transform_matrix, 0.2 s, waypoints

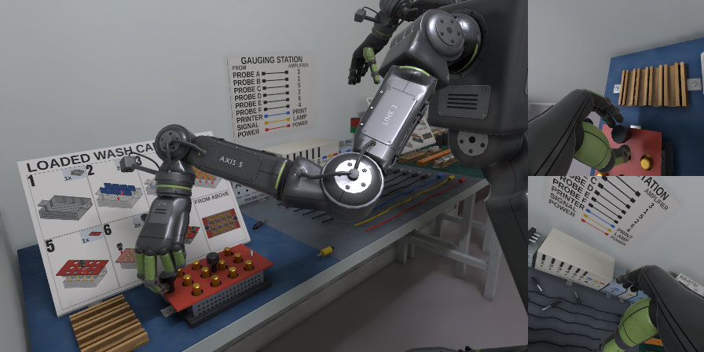R 424 51 363, 0 0 -100, 100 0 0, 96, tips 15 -12 123, 21 106 124, 4 106 125, -13 107 122, -28 104 102. L 96 727 76, 14 -11 -98, 77 -62 18, 34, tips 15 -22 124, 24 -71 125, 6 -72 125, -10 -40 66, -21 -39 60. Base. Camera -444 750 394, 89 -36 -29, -39 -92 -6
right matrix: 0.000 1.000 -0.001 0.424 1.000 0.000 -0.002 0.051 -0.002 -0.001 -1.000 0.363; gripper: 0.096; thumb: 0.015 -0.012 0.123; index: 0.021 0.106 0.124; middle: 0.004 0.106 0.125; ring: -0.013 0.107 0.122; little: -0.028 0.104 0.102
left matrix: 0.627 0.766 0.140 0.096 0.779 -0.618 -0.108 0.727 0.004 0.177 -0.984 0.076; gripper: 0.034; thumb: 0.015 -0.022 0.124; index: 0.024 -0.071 0.125; middle: 0.006 -0.072 0.125; ring: -0.010 -0.040 0.066; little: -0.021 -0.039 0.060
base: 0.000 0.000 0.000

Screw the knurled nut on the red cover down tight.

right matrix: 0.000 1.000 -0.001 0.424 1.000 0.000 -0.001 0.051 -0.001 -0.001 -1.000 0.363
left matrix: 0.289 0.943 0.167 0.096 0.957 -0.283 -0.060 0.726 -0.009 0.177 -0.984 0.075; thumb: 0.015 -0.023 0.124; ring: -0.010 -0.040 0.065; little: -0.021 -0.039 0.059
